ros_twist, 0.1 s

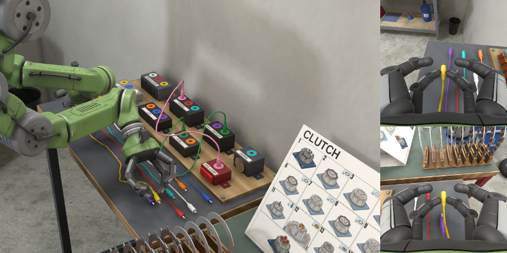R 328 -308 73, -6 -82 -57, -100 7 1, 36, tips 18 -26 131, 18 26 130, -18 11 144, -18 -12 143. L 329 256 74, -6 82 -57, 100 8 0, 36, tips 18 26 131, 18 -26 130, -18 -11 145, -18 11 145. Base. Camera -161 -1246 904, 45 72 -52, 85 -53 1

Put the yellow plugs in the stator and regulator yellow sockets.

right_twist: {linear: {x: 0.034, y: 0.107, z: 0.049}, angular: {x: 0.20, y: -0.11, z: -0.11}}
right_gripper: {position: 0.036}
right_thumb: {thumb_x: 0.000, thumb_y: 0.000, thumb_z: 0.000}
right_index: {index_x: 0.000, index_y: 0.000, index_z: 0.000}
right_middle: {middle_x: 0.000, middle_y: 0.000, middle_z: 0.000}
right_ring: {ring_x: 0.000, ring_y: 0.000, ring_z: 0.000}
left_twist: {linear: {x: 0.039, y: 0.021, z: 0.038}, angular: {x: -0.29, y: -0.12, z: 0.12}}
left_gripper: {position: 0.037}
left_thumb: {thumb_x: 0.000, thumb_y: 0.000, thumb_z: 0.000}
left_index: {index_x: 0.000, index_y: 0.000, index_z: 0.000}
left_middle: {middle_x: 0.000, middle_y: 0.000, middle_z: 0.000}
left_ring: {ring_x: 0.000, ring_y: 0.000, ring_z: 0.000}
cmd_vel: {linear: {x: 0.000, y: 0.000}, angular: {z: 0.00}}
